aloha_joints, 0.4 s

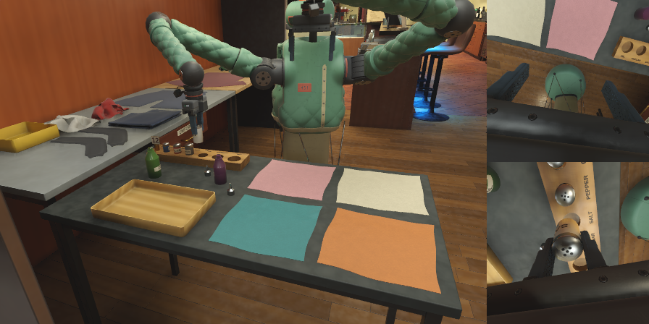R joints -13 119 7 122 -69 70 -40, 588 -487 143, 0 0 -100, -96 29 0, 38. L joints 116 20 -84 94 115 -102 61, 678 -79 404, 0 0 -100, -29 -96 0, 110. Torso joints 455. Base. Camera 1753 -198 525, -91 -9 -41, -8 100 -5
[2.020, 0.349, -1.462, 1.645, 2.014, -1.785, 1.071, 1.00, -0.222, 2.072, 0.130, 2.128, -1.211, 1.221, -0.691, 0.35, 0.455, 0.000, 0.000, 0.000]

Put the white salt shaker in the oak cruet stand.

[2.020, 0.349, -1.462, 1.645, 2.014, -1.784, 1.072, 1.00, -0.290, 2.069, 0.127, 2.155, -1.263, 1.155, -0.650, 0.30, 0.455, 0.000, 0.000, 0.000]
